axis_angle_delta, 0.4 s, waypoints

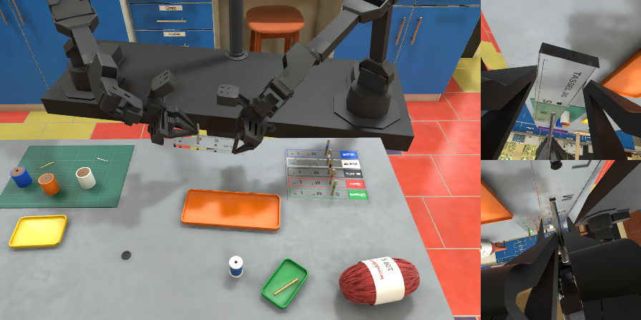R 416 3 133, -28 78 -56, -95 -33 2, 5. L 396 100 84, 4 -51 -86, 100 8 0, 45. Camera 1058 223 715, -69 -11 -72, -16 99 0

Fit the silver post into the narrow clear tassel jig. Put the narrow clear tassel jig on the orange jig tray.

right position: -0.2 0.0 0.0; rotation: -0.35 0.79 0.50 0.2; gripper: 0.4
left gripper: 3.4
